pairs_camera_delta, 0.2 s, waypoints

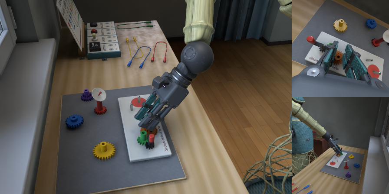R 2 67 809, -59 75 30, -34 -57 75, 24. Camera 619, 0 -80 -61

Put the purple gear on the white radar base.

position x=+0 y=-38 z=-16
